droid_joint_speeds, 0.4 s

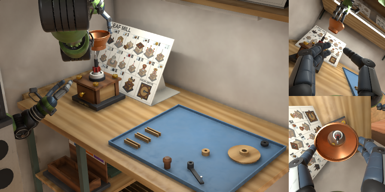R joints -51 50 72 -38 -101 -129, 547 241 316, 2 -1 -100, -96 27 -2, 104, tips 0 -61 145, 12 59 147, -12 59 147. L joints -3 -40 97 152 -75 -55, 334 184 177, 92 12 36, -6 -89 45, 30, tips 0 24 145, 12 -23 146, -12 -23 146. Torso joints 713. Base. Camera -564 -1135 880, 64 64 -44, 70 -72 -3

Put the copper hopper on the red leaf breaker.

[-0.01, 0.04, -0.20, 0.03, 0.12, 0.07, 0.30, 0.000, 0.000, 0.000, 0.000, 0.000, 0.000, 0.000, 0.000, 0.000, 0.00, 0.00, 0.00, 0.00, 0.00, 0.00, 0.76, 0.000, 0.000, 0.000, 0.000, 0.000, 0.000, 0.000, 0.000, 0.000, 0.000, 0.000, 0.000, 0.000]
